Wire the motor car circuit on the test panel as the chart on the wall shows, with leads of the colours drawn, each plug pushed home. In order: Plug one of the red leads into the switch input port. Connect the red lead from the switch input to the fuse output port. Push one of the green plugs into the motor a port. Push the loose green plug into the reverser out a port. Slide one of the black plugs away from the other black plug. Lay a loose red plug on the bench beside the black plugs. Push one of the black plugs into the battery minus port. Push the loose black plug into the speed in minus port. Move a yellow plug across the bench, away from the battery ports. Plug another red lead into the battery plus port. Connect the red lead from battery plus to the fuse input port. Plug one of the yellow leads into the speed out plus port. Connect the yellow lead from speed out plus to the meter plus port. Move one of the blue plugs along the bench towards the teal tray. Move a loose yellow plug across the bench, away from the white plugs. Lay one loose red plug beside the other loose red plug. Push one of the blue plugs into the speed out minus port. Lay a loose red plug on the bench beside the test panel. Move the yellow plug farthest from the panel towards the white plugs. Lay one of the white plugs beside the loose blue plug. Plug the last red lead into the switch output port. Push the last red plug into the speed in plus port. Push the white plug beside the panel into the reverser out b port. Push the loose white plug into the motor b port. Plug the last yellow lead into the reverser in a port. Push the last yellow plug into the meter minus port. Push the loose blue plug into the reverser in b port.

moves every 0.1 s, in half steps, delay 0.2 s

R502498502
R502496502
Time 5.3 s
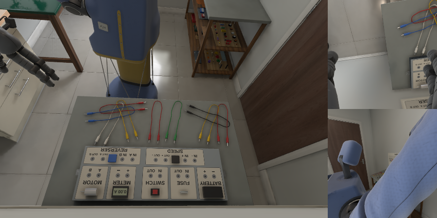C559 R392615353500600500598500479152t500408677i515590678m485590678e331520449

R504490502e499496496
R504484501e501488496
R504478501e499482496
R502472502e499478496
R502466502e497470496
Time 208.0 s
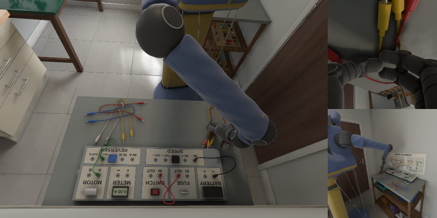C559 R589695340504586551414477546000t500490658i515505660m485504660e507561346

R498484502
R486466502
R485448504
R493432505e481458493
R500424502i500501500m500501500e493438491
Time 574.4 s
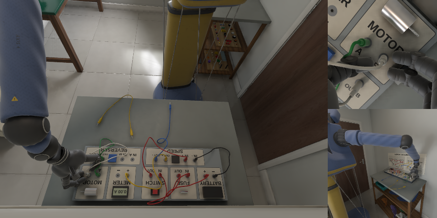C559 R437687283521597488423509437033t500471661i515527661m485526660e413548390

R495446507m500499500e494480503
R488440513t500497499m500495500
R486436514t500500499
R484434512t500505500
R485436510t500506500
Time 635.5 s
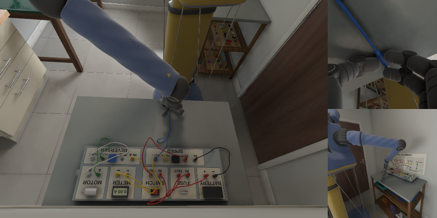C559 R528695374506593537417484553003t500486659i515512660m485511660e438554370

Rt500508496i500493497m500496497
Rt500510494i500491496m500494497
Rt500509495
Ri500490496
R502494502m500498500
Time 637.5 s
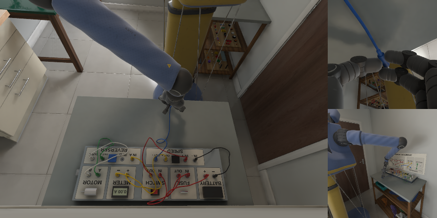C559 R527685372506592537417484553000t500488659i515512661m485505658e435548371

R428436466483512526500i500490495e476446513
R422432462478514531500t500508495i500489494m500498499e480448512
R423434460476514533500t500509494
R421442459473516537500i500488493m500498499
R421446454469516536500t500510494m500498499
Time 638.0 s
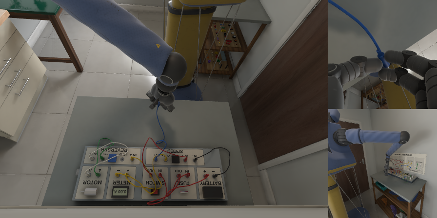C559 R511672364496596528423480561000t500488659i515512661m485504657e427535376

R424456452467516534500e507464493
R424464450465516534500
R422468446463516534500
R423474440460516531500e558410459
R426480430458516531500e564420454
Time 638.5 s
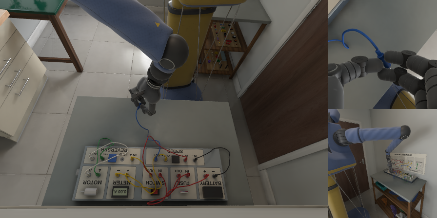C559 R486658349467594501443479579000t500490659i515511660m485503657e425526376

R424482414454516530500e558460459
R450494407458512525500
R470510401461510523500
R491524396461508521500
R505536400465506518500e594550444
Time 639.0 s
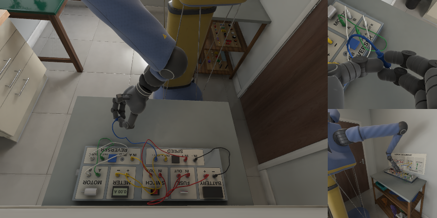C559 R467653327444579475459499591000t500490659i515511660m485503657e438514367

R502552426479504509500e567552462
R494562455e530556486
R490560481496498501500e502564500
R495544495
R500526502
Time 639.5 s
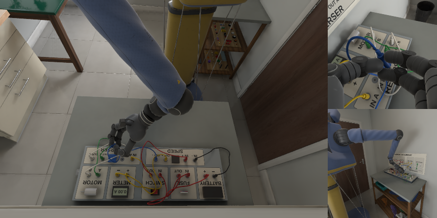C559 R465666304434565463464515592000t500490659i515511660m485503657e456526356

hold
Rt500507496i500489494m500499500
Rt500504498i500491495m500501501
Rt500503499i500492496m500502502
R505494505
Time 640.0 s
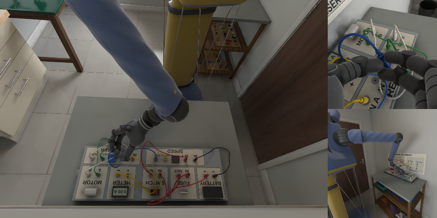C559 R464672302434564462463516591000t500490659i515511660m485503657e456532356

R521476507t500504497i500491495m500500501
R539458507t500505497i500490495m500499500
R559448510t500506496i500490494m500499499e537470481
R575446514t500507496i500489494m500498499
R588456519t500508495i500488493e604448461
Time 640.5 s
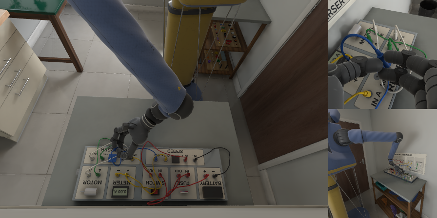C559 R468668303434565461463516591000t500489659i515511661m485504658e458530355

R592474524t500509495m500498499e624450460
R584488537m500498499e611472468
R553502543e577492482
R487516521t500507496e512502498
R430522493t500508495
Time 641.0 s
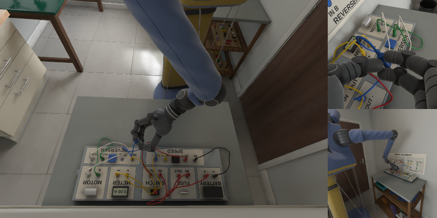C559 R490660309434564461462516591000t500490659i515511661m485503657e483518346

R409518472i500487493
R411524468m500498499e421522522
R429524471e431528521
R446526479e445530517
R459524487t500507496i500488493e445536519
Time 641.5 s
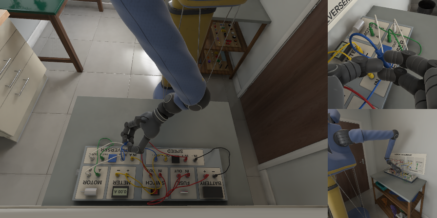C559 R475666307434564462463516592000t500490659i515511661m485503657e474520349

R467518492t500508495e447538519
R480514499i500487492e466530514
Rt500507496i500488493
Rt500506497i500489494m500499500
Rt500503498i500491495m500502501
